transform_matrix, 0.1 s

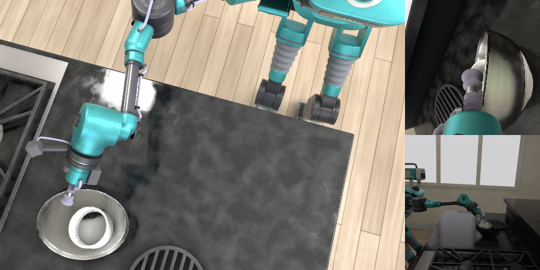R 690 -471 148, 80 -18 -57, -53 -64 -55, 40. Camera 734 -176 1060, -27 -7 -96, -28 96 0
matrix: 0.271 -0.534 0.801 0.690 -0.743 -0.645 -0.178 -0.471 0.612 -0.547 -0.571 0.148; gripper: 0.040

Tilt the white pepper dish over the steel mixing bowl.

matrix: 0.281 -0.532 0.799 0.674 -0.741 -0.649 -0.171 -0.478 0.610 -0.544 -0.577 0.139
